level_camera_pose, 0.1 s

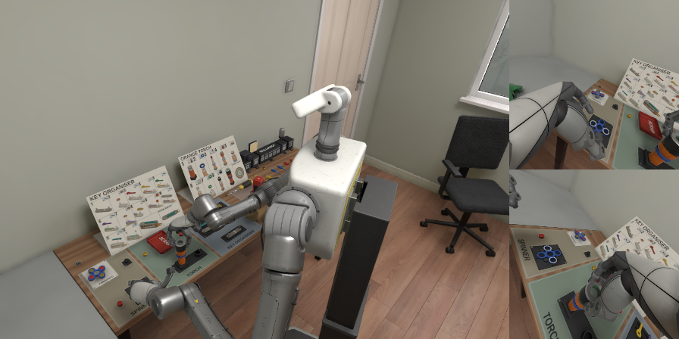R -254 1023 1028, 0 100 -2, -98 1 19, 36, tips 14 24 134, 26 76 135, 7 77 135, -11 45 61. L -320 1001 812, 1 65 76, 100 0 -1, 24, tips 15 -23 122, 17 -79 124, 7 -47 80, -11 -43 71. Base. Camera 1152, 3 53 85, 100 -5 0
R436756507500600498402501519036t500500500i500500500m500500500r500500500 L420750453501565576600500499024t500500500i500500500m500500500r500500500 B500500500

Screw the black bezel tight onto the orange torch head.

R436756507499600500414499550021t501515497i498492498m499492498r500502499 Lt500501500r500500499
